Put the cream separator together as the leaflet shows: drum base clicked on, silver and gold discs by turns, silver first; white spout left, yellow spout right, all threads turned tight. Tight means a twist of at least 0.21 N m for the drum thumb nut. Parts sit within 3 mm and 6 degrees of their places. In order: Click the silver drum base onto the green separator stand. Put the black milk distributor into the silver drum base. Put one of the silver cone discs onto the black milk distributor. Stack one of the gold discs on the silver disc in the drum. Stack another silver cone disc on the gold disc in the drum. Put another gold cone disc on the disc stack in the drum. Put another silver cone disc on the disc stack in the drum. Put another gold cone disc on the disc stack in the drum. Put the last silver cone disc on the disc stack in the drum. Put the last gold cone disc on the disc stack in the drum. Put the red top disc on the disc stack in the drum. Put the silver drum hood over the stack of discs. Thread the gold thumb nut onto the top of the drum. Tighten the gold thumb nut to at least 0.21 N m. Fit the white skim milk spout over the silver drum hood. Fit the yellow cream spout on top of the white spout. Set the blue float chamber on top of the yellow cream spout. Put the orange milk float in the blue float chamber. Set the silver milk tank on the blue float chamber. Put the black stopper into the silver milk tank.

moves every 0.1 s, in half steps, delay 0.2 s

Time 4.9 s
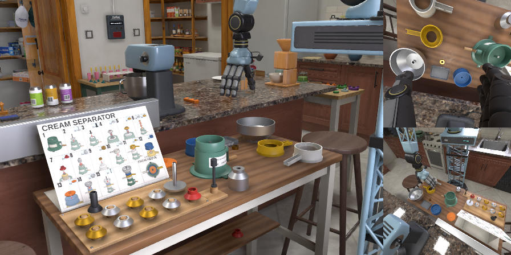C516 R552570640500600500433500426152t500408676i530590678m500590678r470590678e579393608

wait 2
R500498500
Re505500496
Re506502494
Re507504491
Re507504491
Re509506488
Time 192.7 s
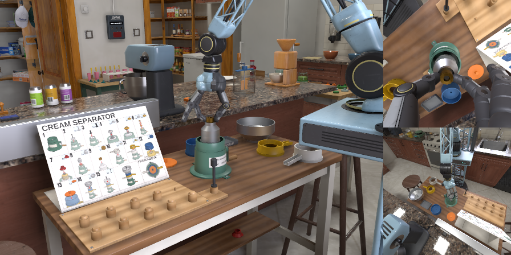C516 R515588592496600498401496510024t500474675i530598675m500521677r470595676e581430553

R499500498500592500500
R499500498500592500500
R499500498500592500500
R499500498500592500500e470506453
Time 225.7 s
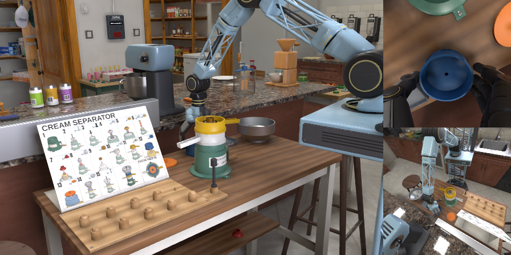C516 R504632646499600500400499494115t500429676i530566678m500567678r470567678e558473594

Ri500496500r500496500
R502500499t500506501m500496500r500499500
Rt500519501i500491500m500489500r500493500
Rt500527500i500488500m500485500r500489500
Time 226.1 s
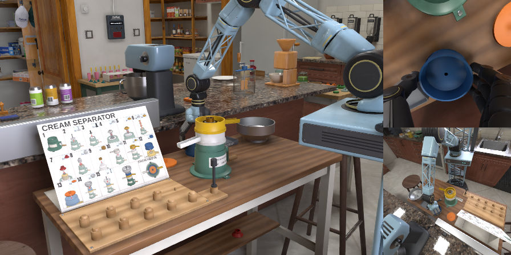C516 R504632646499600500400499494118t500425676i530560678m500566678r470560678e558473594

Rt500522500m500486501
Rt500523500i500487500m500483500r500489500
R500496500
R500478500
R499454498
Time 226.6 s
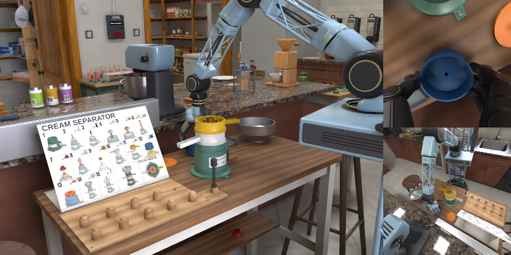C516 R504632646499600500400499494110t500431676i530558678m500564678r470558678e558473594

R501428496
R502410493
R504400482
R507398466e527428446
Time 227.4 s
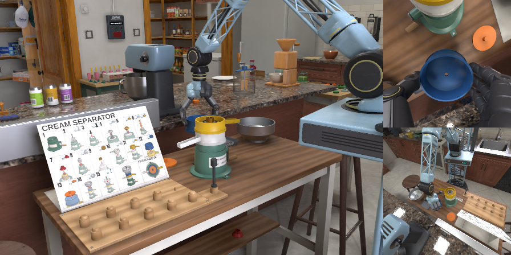C516 R505603639498600500400498495110t500431676i530557678m500564678r470557678e567453581

R509404450499502498500
R511408447499502498500
R513428431497504499500
R517452413497504499500
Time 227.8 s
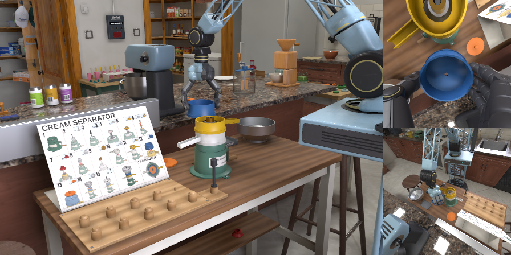C516 R508580628498600501400498496110t500431676i530557678m500564678r470557678e575439569

R520474401499504498500
R522486396499504498500
R521496399497506499500
R518500408
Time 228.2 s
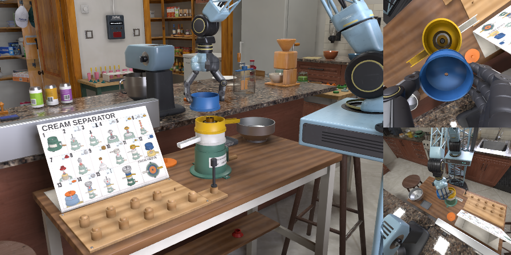C516 R512571609498600501400498499110t500431676i530557678m500564678r470557678e583429556

R513512436
R506522464500502500500
R502520487
hold
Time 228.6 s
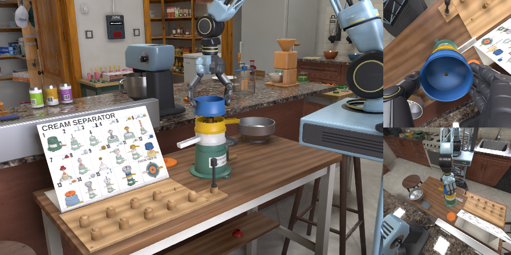C516 R515573593498600501400498502110t500431676i530557678m500564678r470557678e588425547

hold
hold
hold
hold
hold
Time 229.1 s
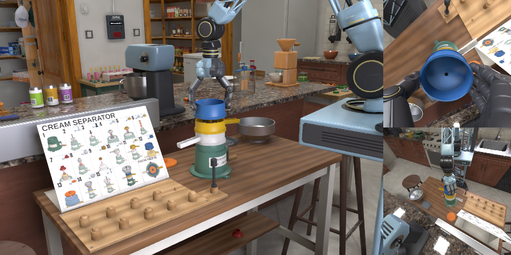C516 R515575592498600501400498503110t500431676i530557678m500564678r470557678e587425547

R501512502
R501524502498500501500
R501528502
R501524502
R500514500
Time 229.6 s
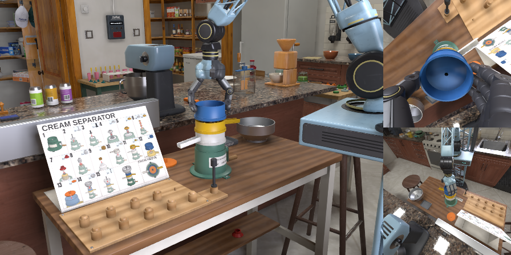C516 R515577592498600500400498503110t500431676i530557678m500564678r470557678e586426548

hold
hold
hold
R502502499t500512501i500494500m500492501r500495500
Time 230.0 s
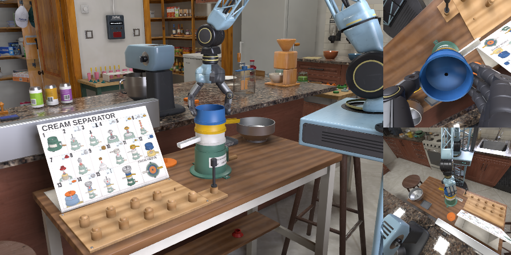C516 R515580592498600500400498503110t500431676i530557678m500564678r470558678e584427549

Rt500499500i500499500m500500501r500499500
Ri500501500m500501500r500501500
hold
Rt500499500i500501500m500501500r500501500
Ri500501500m500501500r500501500
Rt500496500i500505500m500505500r500506500
Rt500494500i500513500m500507500r500513500
Rt500493500i500515500m500510500r500514500
Rt500496500m500507500
Rt500499500i500505500m500503500
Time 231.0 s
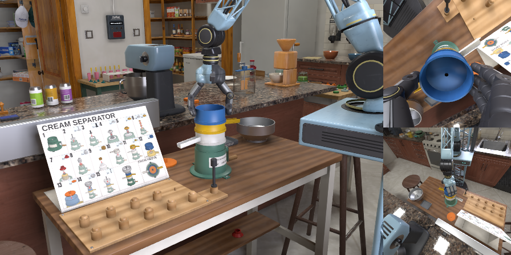C516 R515581592498600500400498503121t500426676i530564678m500570678r470565679e584427550

Ri500501500m500499500
hold
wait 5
R500488500
R500468500
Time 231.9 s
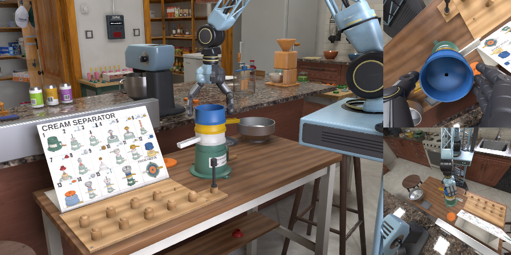C516 R515580592498600500400498503129t500423676i530575678m500575678r470574679e584427550

R500454500
R500452500
R500464500
hold
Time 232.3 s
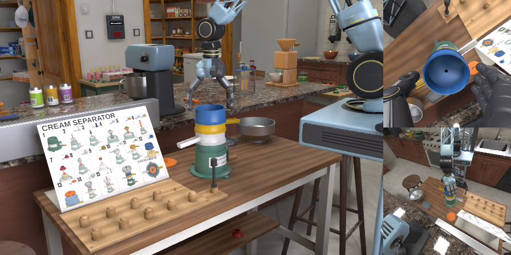C516 R515574592498600500400498503129t500423676i530575678m500575678r470574679e587425547

R500496500
hold
hold
R482500509500492500500t500504500i500497500m500497500r500498500
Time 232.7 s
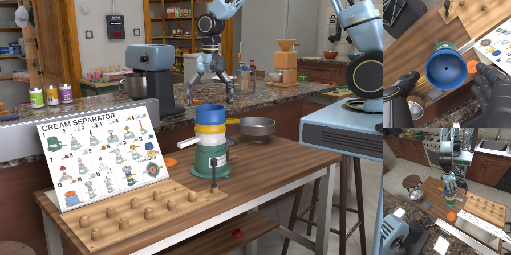C516 R515570592498600500400498503129t500423676i530575678m500575678r470574679e590424546

R461500521500482500500t500508500i500493500m500493500r500494500
R443500529500474500500t500511500i500490500m500490500r500491500
R434498535501470502500t500510500i500489500m500489500r500489500
R430496536499468503500t500507500i500489500m500489500r500489500
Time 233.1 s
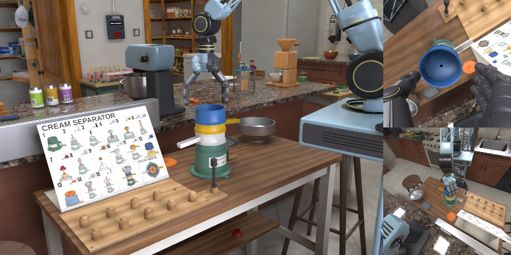C516 R511570594498600500400498496123t500426676i530572678m500572678r470572678e587425548

R431498538499468503500t500505500i500489500m500489500r500489500
R428500537501468502500t500505500i500489500m500488500r500489500
R430498536501468502500t500507500i500488500m500488500r500489500
R429498534501468502500t500509500i500488500m500488500r500489500
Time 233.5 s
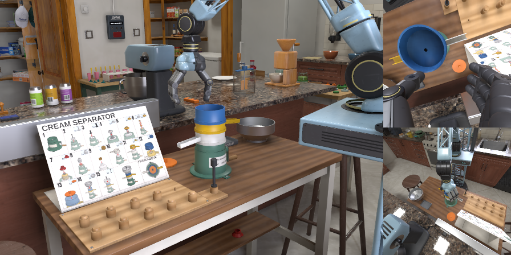C516 R495570602498600498404497471099t500435676i530557678m500557678r470557678e579431556

R433500537499468504500t500510500i500488500m500488500r500488500e462538531
R438506533499468504500t500510500i500488500m500488500r500488500e464538530
R446514526501472502500t500509500i500488500m500488500r500488500e469536532
R460522519501480502500t500510500i500488500m500488500r500488500e473532527
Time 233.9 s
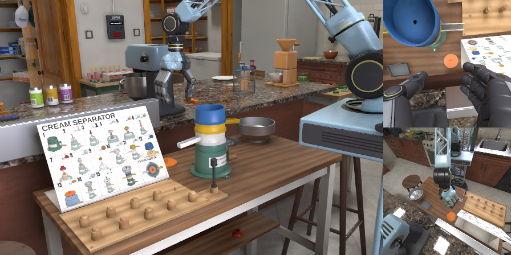C516 R480570610497600497414496449076t500444676i530543678m500543678r470544678e571439564

R473530514501488502500t500511500i500494500m500490500r500489500
R482534509t500512500i500495500m500495500r500494500
R485538505t500512500i500496500m500497500r500496500
R492544503t500512500
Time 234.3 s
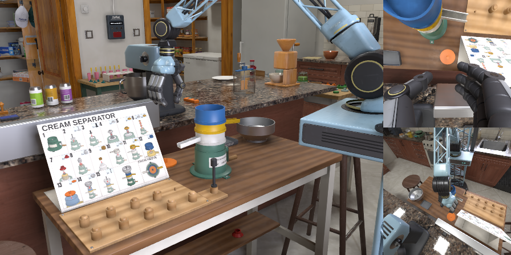C516 R472575613497600497422495438051t500455676i530531678m500530678r470530679e564447569

R496544499t500502500i500498500m500498500r500497500
R499544498t500507498i500495499m500495499r500495499
R499544498t500503500i500499500m500499500r500500499
R498544501t500502500r500500499
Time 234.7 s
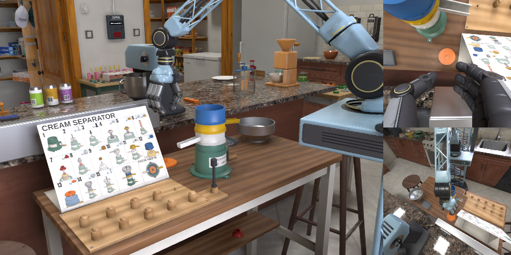C516 R471583614497600497422495438039t500466676i530528678m500528678r470528678e560452572

R498544501t500508498i500497499m500497499r500498499
R497544499t500501500i500501500m500501500r500501500
R499544498t500502500i500500499m500499500r500500501
R499544498t500499501i500503501m500503501r500502501
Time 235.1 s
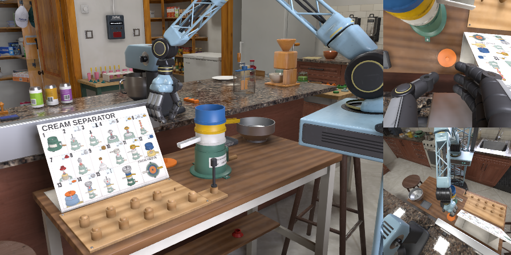C516 R470593614497600497422495438031t500470675i530525677m500525677r470525677e557456574

R499542498
R499544498r500501500
R499544498
R500544500
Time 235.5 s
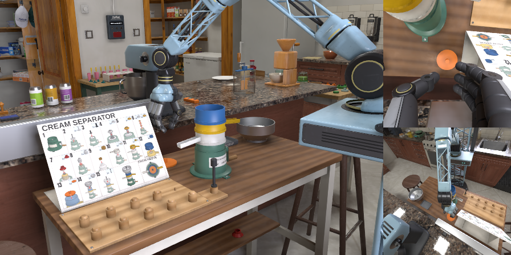C516 R470603613497600497422495438034t500470676i530527678m500527678r470527678e554460576

R499544498
R497544499
R497544499
R500544500
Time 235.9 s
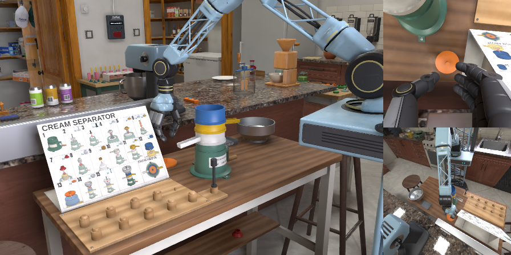C516 R470612613497600497422495438034t500470676i530528678m500528678r470527678e551465578

R500542500
R499540498
R497536499
R500522500
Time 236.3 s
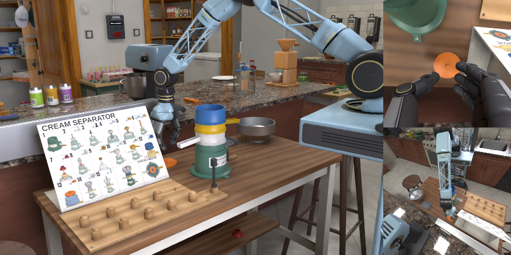C516 R469622613496600497422495438034t500470676i530528678m500528678r470527678e547471580

hold
hold
hold
hold
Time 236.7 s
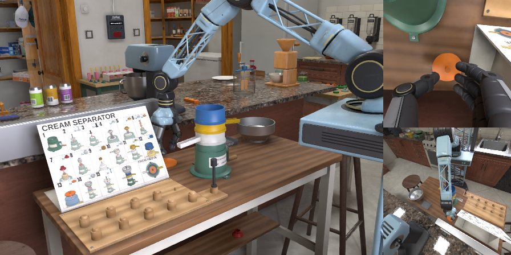C516 R469626613496600497422495438034t500470676i530528678m500528678r470527678e546474581

R497514497
R496530495
R496542495
R497542499
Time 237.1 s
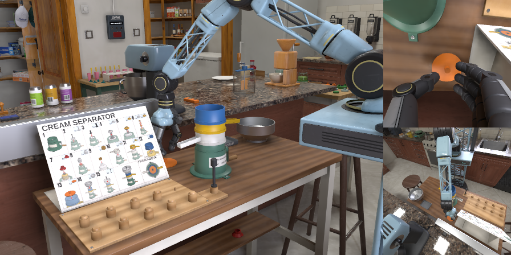C516 R469627612496600497422495438034t500470676i530528678m500528678r470527678e545474581

R500534500
R500526500
R500514500
hold
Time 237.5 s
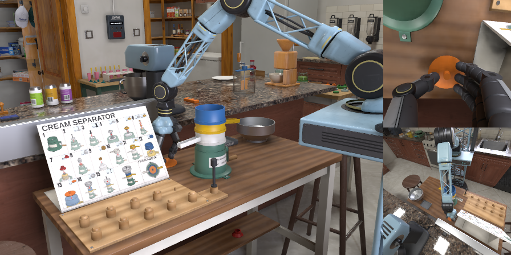C516 R468635612497600497422495438034t500470676i530528678m500528678r470527678e542480582

hold
Rt500503500i500496500m500496500r500496500
Rt500506500i500493500m500493500r500493500
R499502498t500509500i500490500m500490500r500490500
Rt500506501i500494500m500495500r500495500
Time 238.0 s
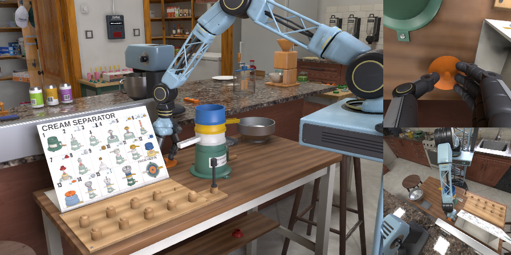C516 R468636612497600497422495438033t500471676i530527678m500527678r470527678e542481582

Ri500495500m500499500r500495500
Rt500504500
Rt500502499i500498499m500497499r500499499
Rt500504498i500498499m500495499r500498499
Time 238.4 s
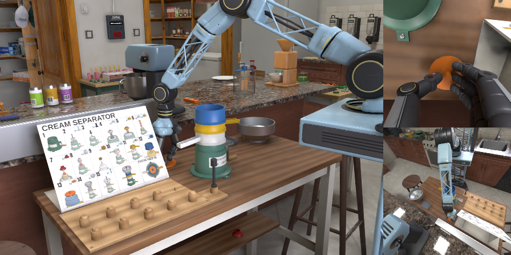C516 R468636612496600497422495438020t500478676i530519678m500521679r470519678e542481582

Rt500505497i500497498m500494498r500498498
Ri500498499r500498499
Rt500505499i500497500m500495499r500497500
Rt500504499i500498500m500495499
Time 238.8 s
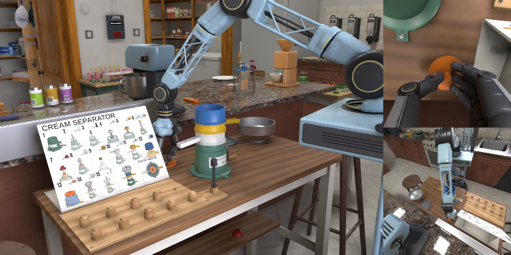C516 R468637612496600497422495438016t500480675i530516678m500520678r470517677e541481582

hold
Rt500504499m500494499
R500488500i500499500
R500466500t500505499r500499500
R500438500i500499500m500493498
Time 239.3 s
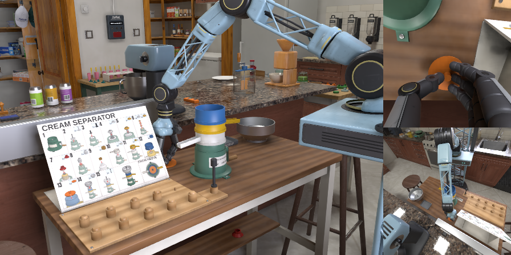C516 R468637612496600497422495438014t500482674i530513677m500519678r470514677e542481582

R500412500i500499500
R500398500r500499500
R502390499t500504499e533436473
R502388499t500503499m500494498e533438473
